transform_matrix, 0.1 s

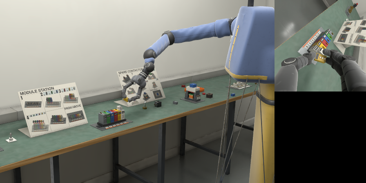R 871 85 168, 55 34 -76, 84 -19 52, 24, tips 0 -24 177, 15 16 176, -15 27 178. Base. Camera 690 2529 853, 5 -97 -25, -100 -5 1
matrix: -0.032 0.835 0.549 0.871 0.921 -0.189 0.341 0.085 0.388 0.516 -0.763 0.168; gripper: 0.024; thumb: 0.000 -0.024 0.177; index: 0.015 0.016 0.176; middle: -0.015 0.027 0.178
base: 0.000 0.000 0.000

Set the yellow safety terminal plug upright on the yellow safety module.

matrix: 0.080 0.839 0.538 0.893 0.874 -0.319 0.367 0.100 0.480 0.441 -0.759 0.168; gripper: 0.008; thumb: 0.000 -0.016 0.174; index: 0.015 0.015 0.175; middle: -0.015 0.014 0.174
